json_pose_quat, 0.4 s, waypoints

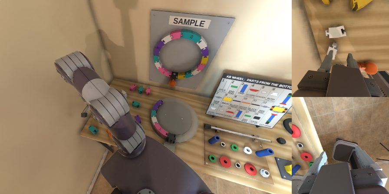R 196 -382 836, 0 0 -100, -90 -43 0, 94. L 82 527 794, 2 0 -100, 16 -99 0, 47. Base. Head 40 54. Camera -4 48 1496, 45 38 -81, 64 -77 0
{"right": {"position": [0.196, -0.382, 0.836], "rotation": [0.002, -0.845, 0.535, -0.001], "gripper": 0.094}, "left": {"position": [0.082, 0.527, 0.794], "rotation": [0.001, 0.997, 0.080, 0.010], "gripper": 0.047}, "base": [0.000, 0.000, 0.000], "head": [0.698, 0.943]}

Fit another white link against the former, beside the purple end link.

{"left": {"position": [0.031, 0.555, 0.789], "rotation": [-0.003, 0.996, 0.090, 0.004]}, "head": [0.695, 0.942]}
